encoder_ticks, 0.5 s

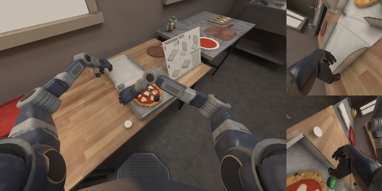R joints 17 60 -76 82 87 -65 -82, 454 92 71, 33 25 -91, -60 80 0, 36, tips 15 22 124, 21 72 126, 4 72 125, -13 73 121, -28 75 109. L joints 34 73 -76 41 87 -45 -64, 732 293 63, 33 25 -91, -60 80 0, 40, tips 15 -19 124, 21 -74 125, 4 -73 125, -12 -74 122, -28 -76 109. Torso joints 550. Base. Head 0 54. Camera 108 1 602, 59 0 -81, 0 -100 0
2242,2730,1184,2977,3035,1314,1117,36,15,22,124,21,72,126,4,72,125,-13,73,121,-28,75,109,2435,2875,1178,2510,3034,1538,1318,40,15,-19,124,21,-74,125,4,-73,125,-12,-74,122,-28,-76,109,550,0,0,2048,2049,2662

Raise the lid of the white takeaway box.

2216,2708,1174,2912,3037,1346,1065,36,15,21,124,21,72,125,4,73,125,-13,73,121,-28,75,109,2380,2853,1204,2386,3090,1566,1203,35,15,-22,124,21,-72,125,3,-72,125,-12,-73,122,-28,-75,109,551,0,0,2048,2049,2661
